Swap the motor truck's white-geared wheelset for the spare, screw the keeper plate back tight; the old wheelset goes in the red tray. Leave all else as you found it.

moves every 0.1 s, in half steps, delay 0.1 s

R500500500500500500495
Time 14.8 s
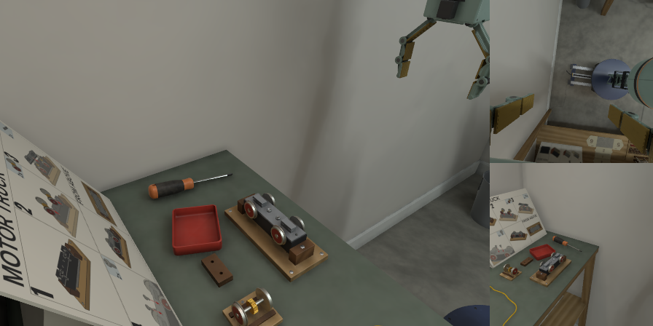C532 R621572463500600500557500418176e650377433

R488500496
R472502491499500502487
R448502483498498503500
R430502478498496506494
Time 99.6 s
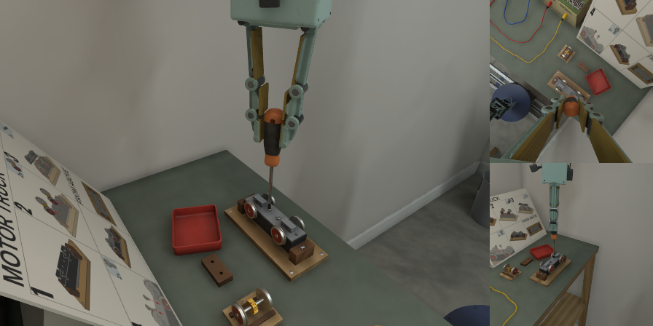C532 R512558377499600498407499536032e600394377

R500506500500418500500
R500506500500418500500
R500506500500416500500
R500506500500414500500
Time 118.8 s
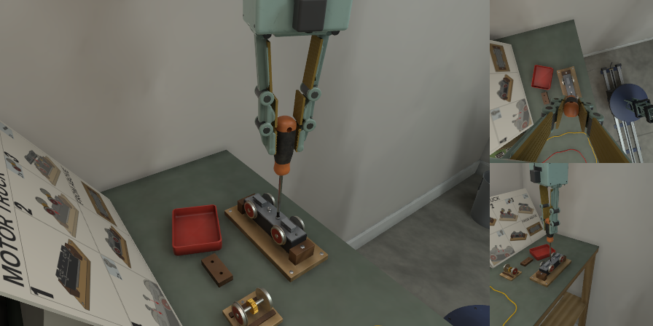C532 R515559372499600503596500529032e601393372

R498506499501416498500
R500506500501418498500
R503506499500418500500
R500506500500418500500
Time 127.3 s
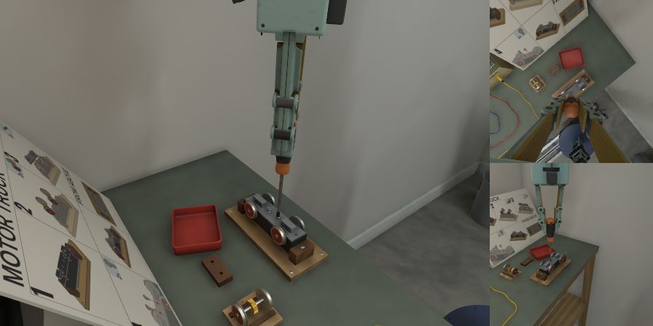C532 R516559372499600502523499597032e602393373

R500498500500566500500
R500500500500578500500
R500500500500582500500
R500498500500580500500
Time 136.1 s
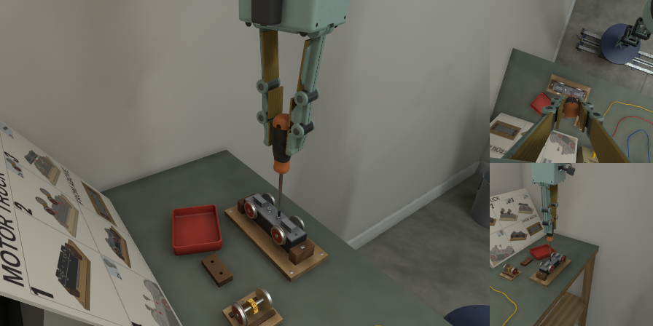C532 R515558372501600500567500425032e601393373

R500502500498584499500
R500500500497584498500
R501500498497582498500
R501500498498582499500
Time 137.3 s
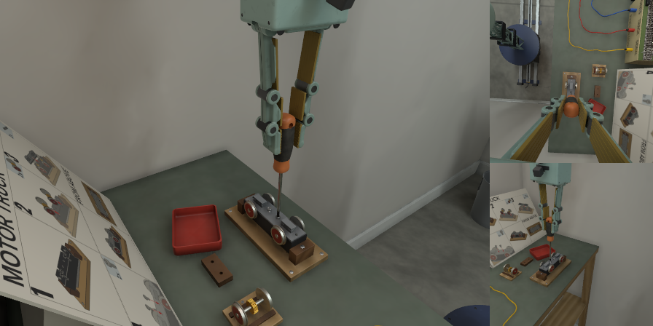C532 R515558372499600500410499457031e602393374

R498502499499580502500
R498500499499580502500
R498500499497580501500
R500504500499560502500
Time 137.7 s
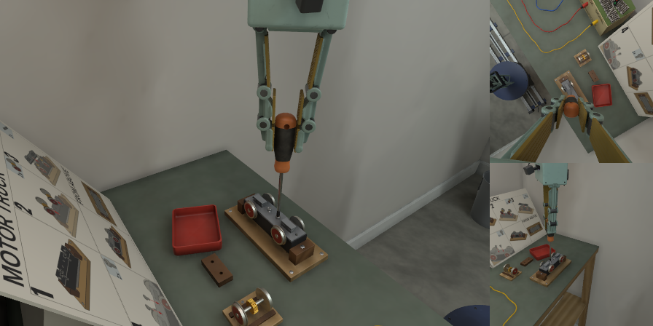C532 R515558372499600500401499516031e602392373

R500508500
R498510499499484502500
R498508499499446502500
R500506500499424502500
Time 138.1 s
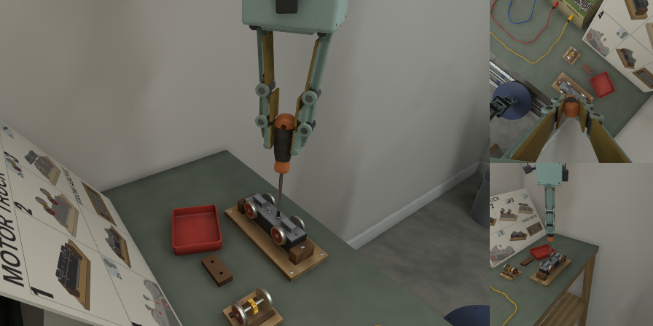C532 R515559372499600501407499537031e602393373

R500506500499418502500
R500506500499418502500
R498506499499418502500
R500506500499416502500
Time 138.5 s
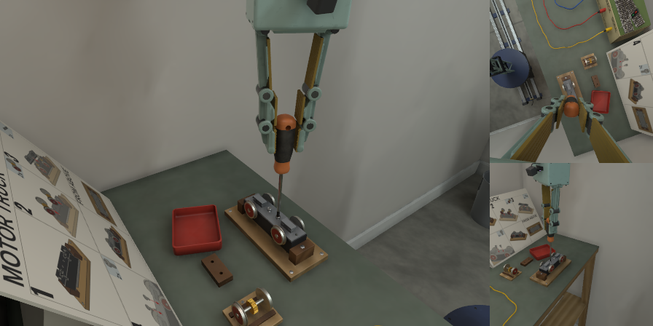C532 R515559372499600499402499480031e602393374

R498506499499416502500
R498506499499416502500
R498506499499418502500
R498506499499418502500
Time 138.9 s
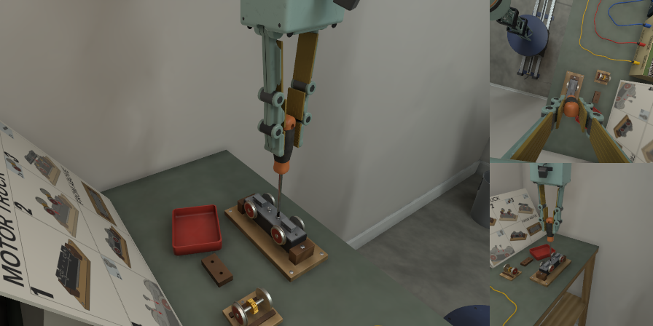C532 R516559372500600499437500423031e601393374

R498506499498416503500
R498506499498416503500
R498506499498416503500
R499506497498416503500
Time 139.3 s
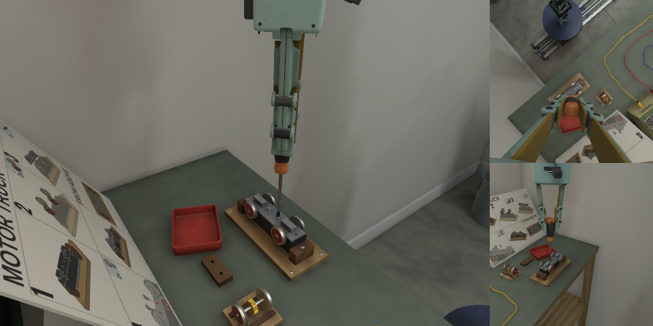C532 R516559372501600499484500401031e601393374

R499506497498418503500
R499506497496418502500
R498506499497414501500
R498506499496412499500
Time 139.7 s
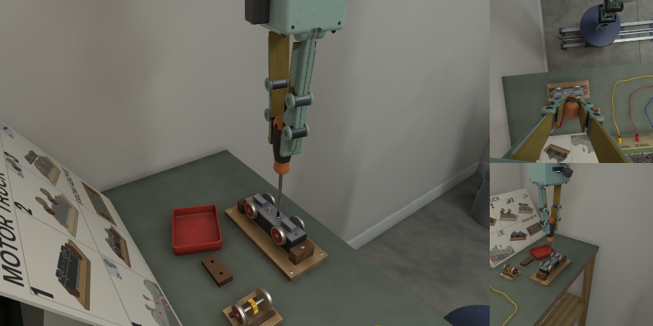C532 R516559372501600500543500410031e601393373

R499506497497414501500
R501506498497414501500
R501506498497414501500
R501506498497414498500
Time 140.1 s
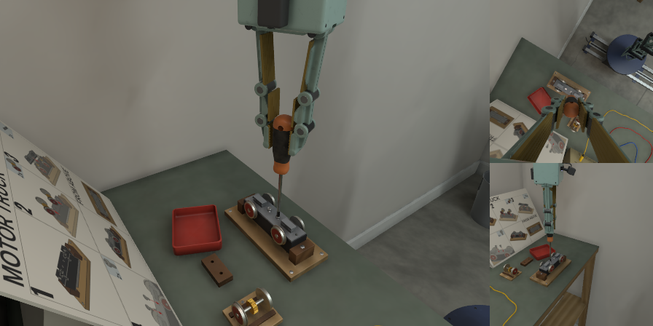C532 R515559372501600501588500453031e601393373

R501506498497414498500
R501506498498414499500
R501506498498414499500
R500506500498414499500
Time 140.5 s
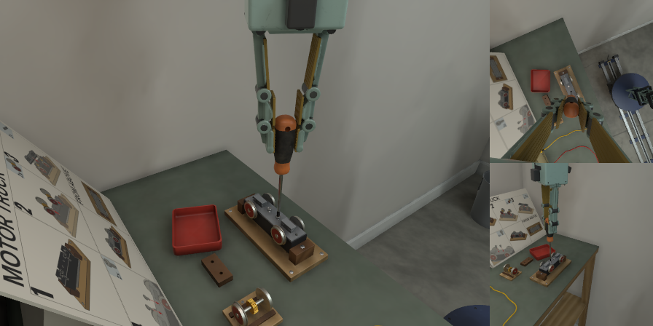C532 R515559372501600501599499514031e601393373

R500506500498414499500
R502506501498414499500
R500506500500414500500
R500506500500414500500
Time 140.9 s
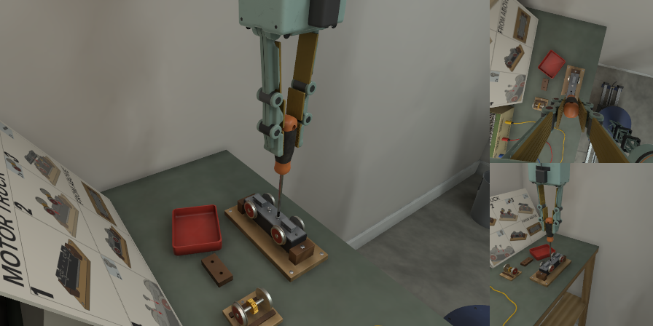C532 R515559372501600501572499570031e601393373

R500506500500416500500
R500506500500442500500
R500506500500474500500
hold
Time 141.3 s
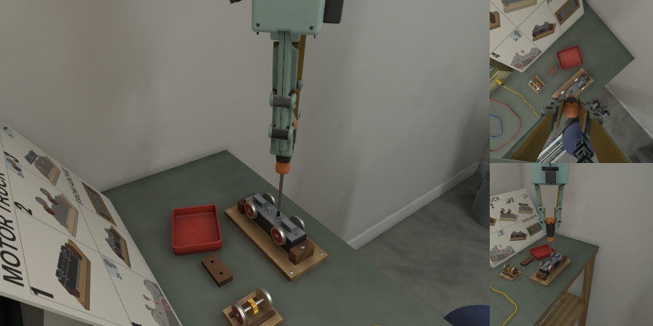C532 R515559372500600501525498597031e601393373

hold
R500502500
R500498500500504500500
R500496500500532500500
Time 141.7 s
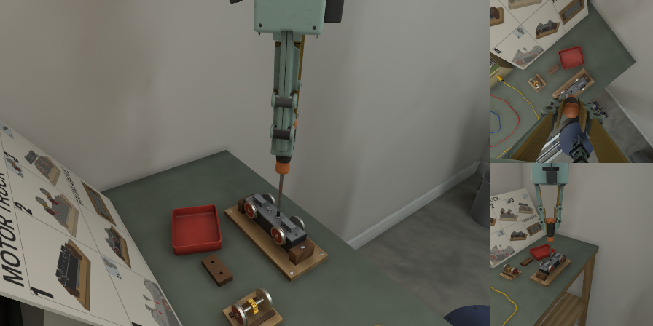C532 R515559372500600501522498597031e601393373

R500496500500564500500
R500498500500580500500
R500500500500582500500
R500500500500582500500
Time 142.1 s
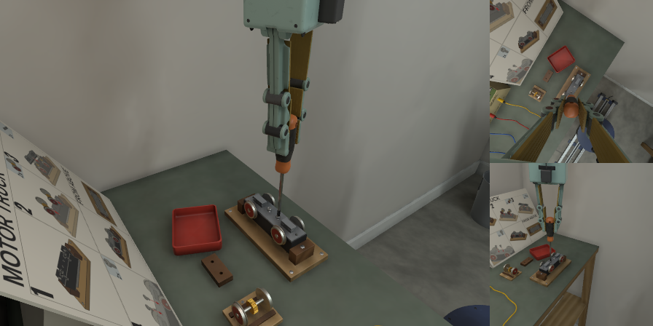C532 R515558372501600501558499581031e601393373

R500500500500584500500
R500500500500584500500
R500500500500584500500
R503500499500584500500
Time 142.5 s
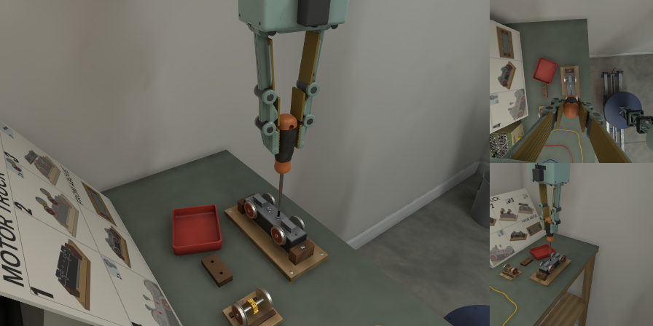C532 R515558372501600501597499524031e601393373

R500500500500584500500
R500500500498584499500
R500500500498584499500
R500502500498584499500
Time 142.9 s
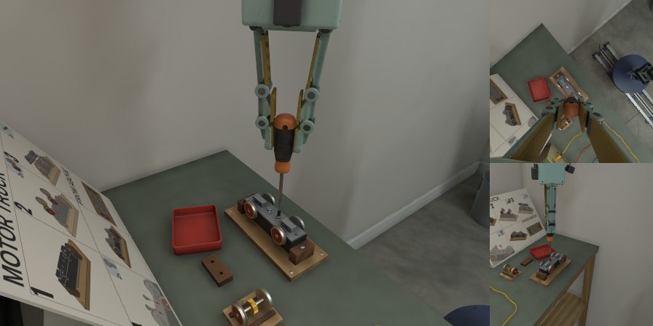C532 R515558372501600500593499462031e601393374

R501500498498584499500
R501500498498584499500
R501500498498582499500
R501502498497582501500
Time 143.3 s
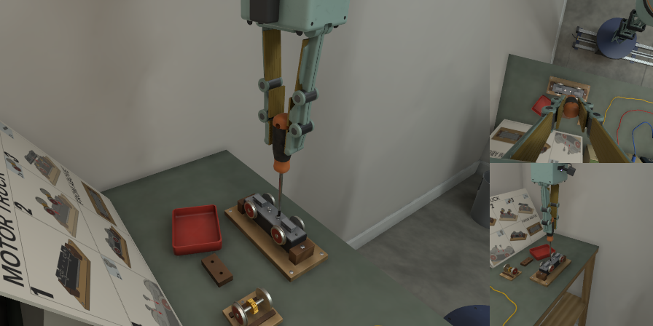C532 R515558372501600500559500419031e601393374

R498502499496582499500
R498502499496580499500
R501502498496580499500
R501502498497582501500
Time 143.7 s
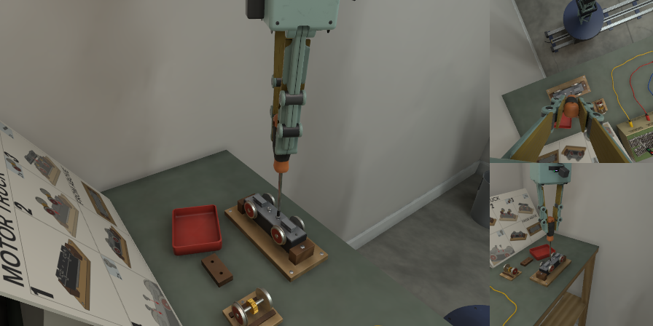C532 R515558372500600500495500400031e602393374

R501502498497582501500
R499500497496580499500
R500500500496580499500
R500500500496580499500
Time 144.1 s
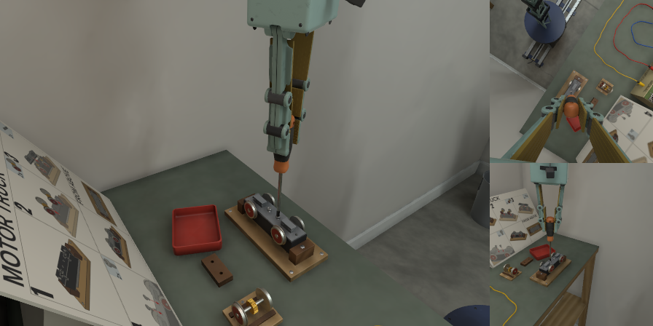C532 R515558372499600500444499417031e602392373

R500502500497580501500
R500502500499580502500
R498502499500580500500
R498502499498582499500
